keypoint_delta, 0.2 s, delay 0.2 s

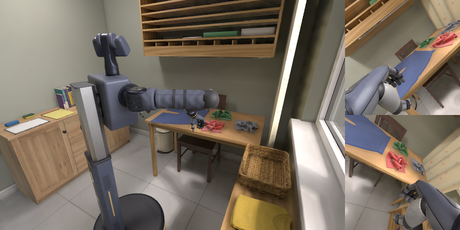R 152 576 1122, 0 100 0, 69 0 72, 42, tips 15 18 124, 21 75 125, 4 75 125, -12 76 122, -27 78 109. L -245 575 1406, 29 91 31, -62 42 -66, 44, tips 15 -17 124, 21 -76 125, 4 -77 125, -12 -77 122, -27 -79 109. Base. Camera 788, -1 39 92, 100 3 0

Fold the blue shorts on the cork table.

R500500501504500502498500496t500501500r500500500l500500500 L500500500498502497503499503t500501500i500500500m500501500r500500500l500500500 B559506623
